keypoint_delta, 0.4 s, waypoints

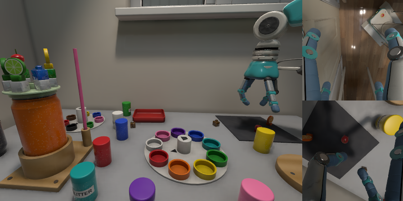R 330 125 417, 1 100 0, -99 1 15, 29, tips 0 -21 123, 91 0 113, 0 22 123, -93 0 111. L -406 -106 -40, 0 100 0, 74 0 67, 126, tips 0 73 123, 73 0 123, 0 -73 123, -73 0 123. Base. Head -42 16. Camera 235, 0 28 96, 100 0 0

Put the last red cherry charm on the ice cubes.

R527559498499501502499500500t500500500i504500496m500500500r498500498 L500500500 B500500500
